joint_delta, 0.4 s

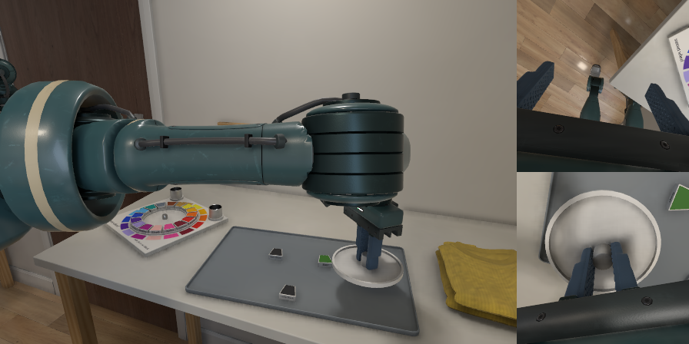R joints 76 117 -92 95 -85 75 -128, 194 -643 85, 0 0 -100, 96 28 0, 21. L joints 103 35 -93 89 -79 95 -126, 498 161 222, 0 0 -100, 0 -100 0, 110. Torso joints 395. Base. Camera -356 -425 450, 95 -2 -32, -3 -100 -2

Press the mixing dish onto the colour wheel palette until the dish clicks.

R473443555624471519687495 B500500500
